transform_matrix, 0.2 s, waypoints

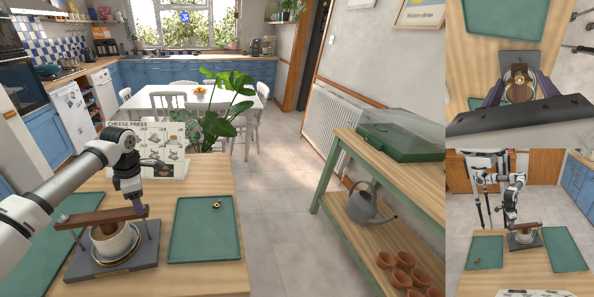R 648 326 224, 0 0 -100, -86 -52 0, 66. Base. Camera 258 12 692, 84 11 -53, 13 -99 0
matrix: 0.518 -0.855 -0.001 0.648 -0.855 -0.518 -0.001 0.326 0.000 0.001 -1.000 0.224; gripper: 0.066
base: 0.000 0.000 0.000

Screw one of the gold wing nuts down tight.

matrix: 0.518 -0.855 -0.003 0.646 -0.855 -0.518 -0.002 0.329 0.000 0.003 -1.000 0.223
